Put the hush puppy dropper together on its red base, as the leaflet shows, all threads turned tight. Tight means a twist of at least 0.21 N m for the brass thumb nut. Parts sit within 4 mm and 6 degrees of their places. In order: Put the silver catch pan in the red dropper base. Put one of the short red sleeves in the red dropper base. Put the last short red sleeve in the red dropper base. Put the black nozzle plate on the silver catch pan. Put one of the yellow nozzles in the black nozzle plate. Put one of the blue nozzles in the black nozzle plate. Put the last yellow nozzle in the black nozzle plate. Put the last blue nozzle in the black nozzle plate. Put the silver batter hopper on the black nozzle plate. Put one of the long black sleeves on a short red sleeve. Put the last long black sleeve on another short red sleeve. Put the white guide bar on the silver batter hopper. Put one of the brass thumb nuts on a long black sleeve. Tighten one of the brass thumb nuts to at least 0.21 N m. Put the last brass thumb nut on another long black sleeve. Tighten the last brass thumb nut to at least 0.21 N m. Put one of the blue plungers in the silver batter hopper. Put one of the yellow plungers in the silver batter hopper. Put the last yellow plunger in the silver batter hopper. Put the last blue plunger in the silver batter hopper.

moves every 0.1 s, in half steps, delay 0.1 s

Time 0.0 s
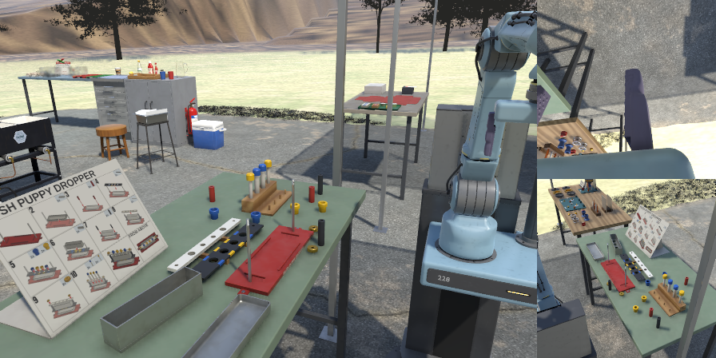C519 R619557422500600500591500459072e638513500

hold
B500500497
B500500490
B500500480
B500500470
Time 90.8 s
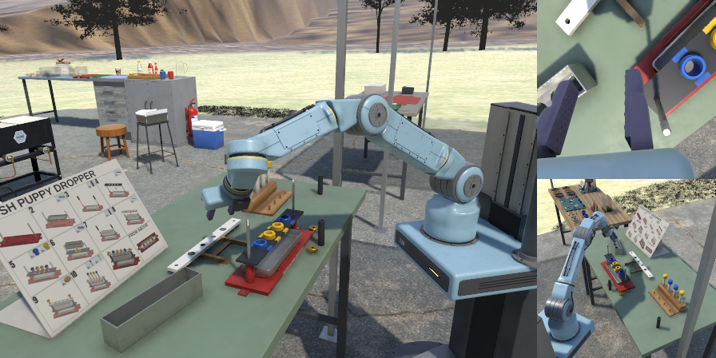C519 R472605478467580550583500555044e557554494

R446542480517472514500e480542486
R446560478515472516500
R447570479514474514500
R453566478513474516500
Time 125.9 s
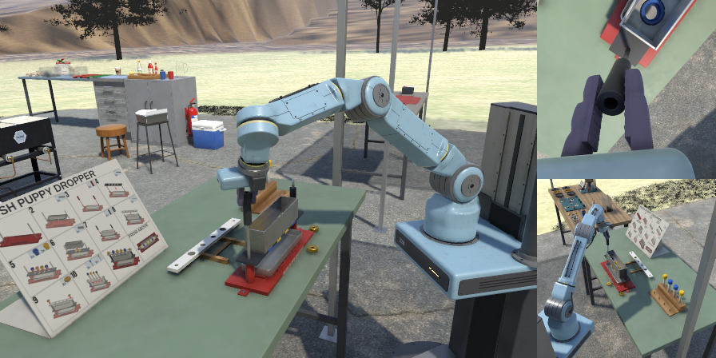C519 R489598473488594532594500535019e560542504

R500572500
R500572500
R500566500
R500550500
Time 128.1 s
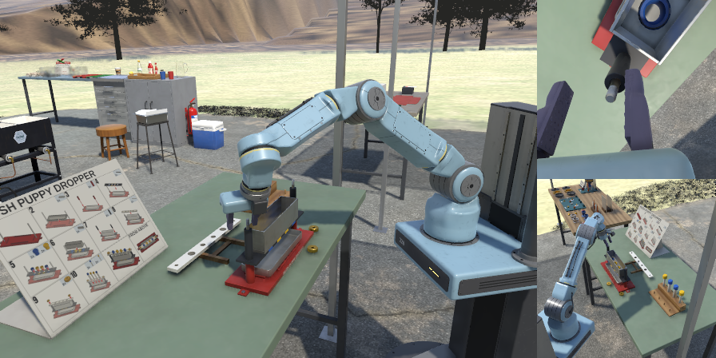C519 R489607474489594532594500533049e559543506

R480492533493516499500
R471514549490522497500e474520533
R464528558487528497500e468528541
R459542567487532497500e465536544
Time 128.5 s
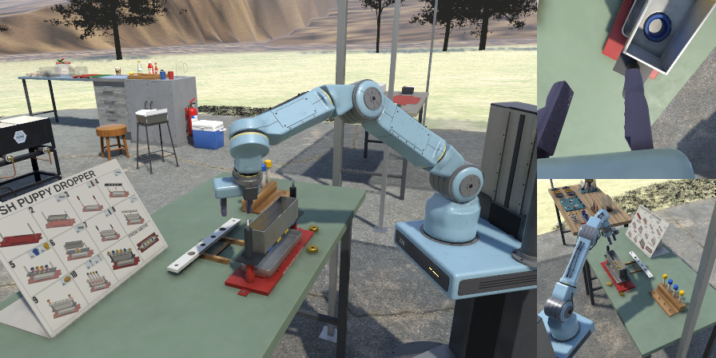C519 R484606482494596527598500520049e555547512

R457550569487532500500
R457558566486532501500
R456562570486534501500
R457564569486534501500
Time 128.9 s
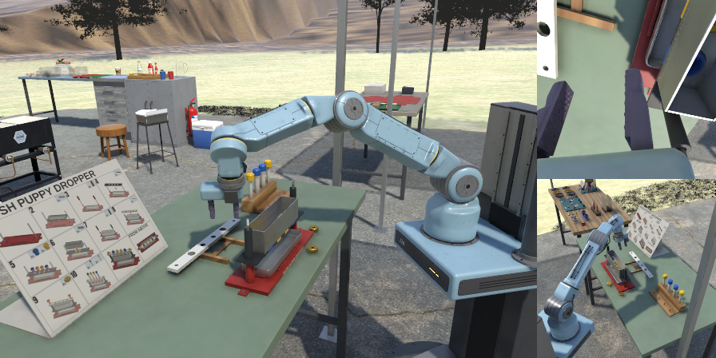C519 R475618497501598518600500495049e547556522

R456564567485532503500
R457562566486532504500
R460560563486530504500
R465550554489526504500
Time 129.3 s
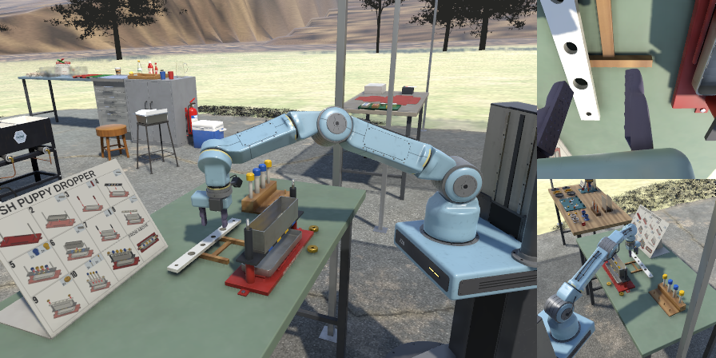C519 R465632512502600506595500470049e541569531

R472538542492520504500
R481526526495514503500
R489514517497508503500
R495506506
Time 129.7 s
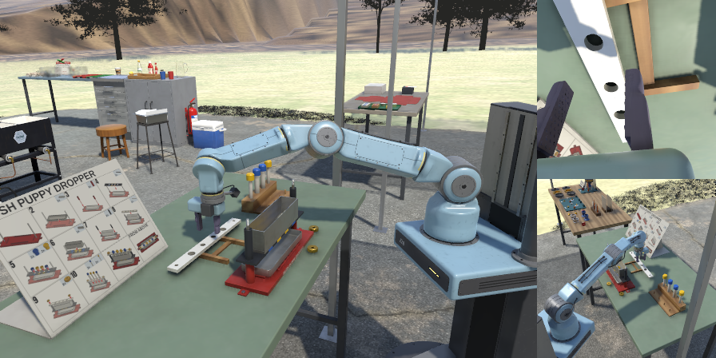C519 R459639520500600500590500457049e538576535

R499502502
R500500500
hold
hold
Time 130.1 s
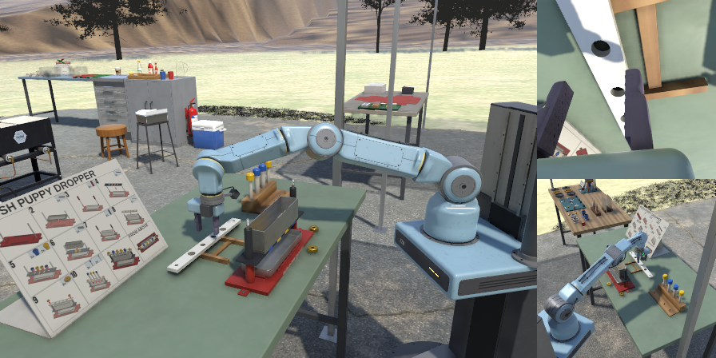C519 R459640521500600500590500457049e538576535

hold
R497508495
R496516489
R498520487
R499520492501500498500
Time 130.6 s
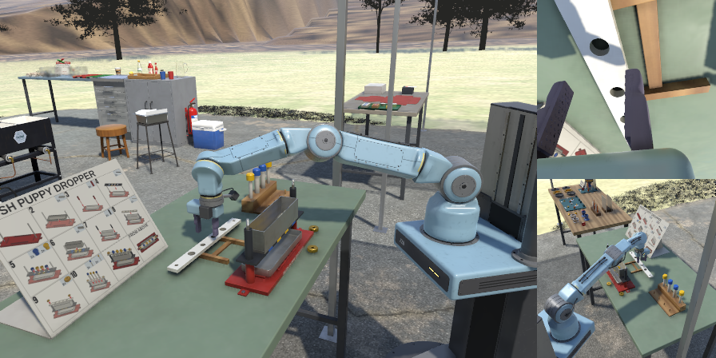C519 R459641520500600500590500457049e538577534

R498520496
R498518499
R497516503
R497514503
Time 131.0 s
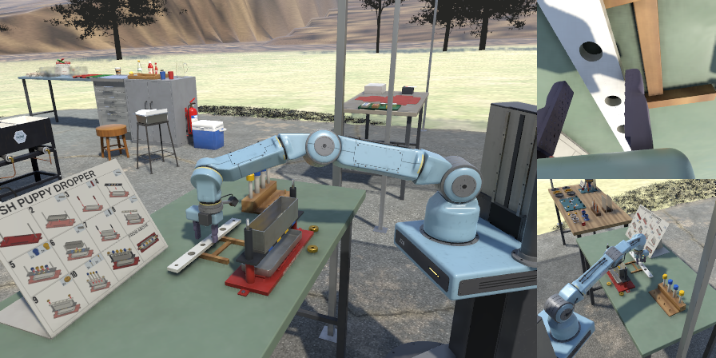C519 R458646519500600501590500457049e537581533

hold
R500502500
R500500500
hold
R500498500500500500473
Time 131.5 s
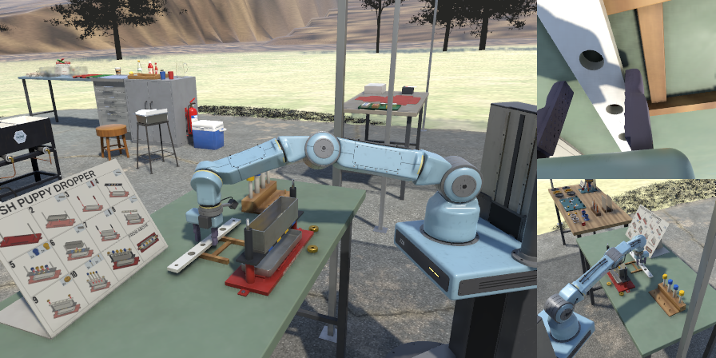C519 R458647519501600501590500457049e537582533

hold
hold
hold
hold
hold
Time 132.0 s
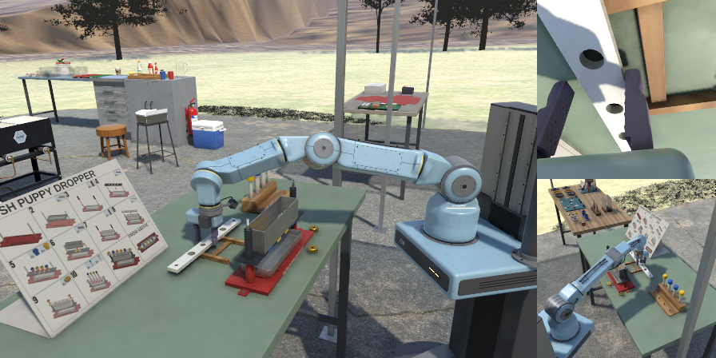C519 R458647519501600501590500457039e537582533

hold
hold
hold
hold
R500492500
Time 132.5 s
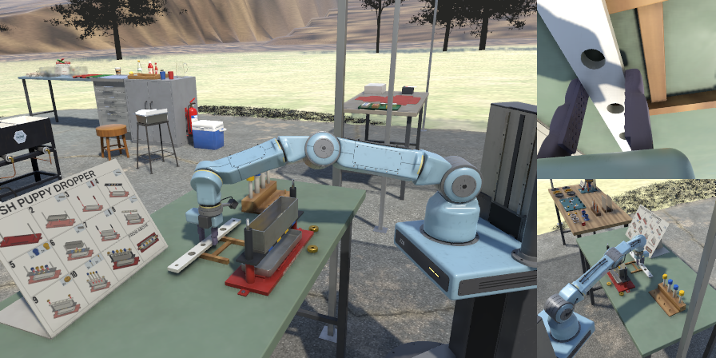C519 R458647519500600501590500457033e537582533

R501482498
R507464498
R514448496
R532436490
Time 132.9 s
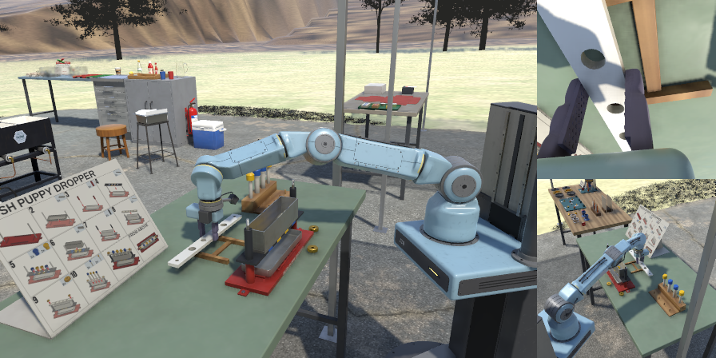C519 R459640518500600501590500457033e538576533

R551430483500498500500e536404525
R566426480
R571430479
R573430476
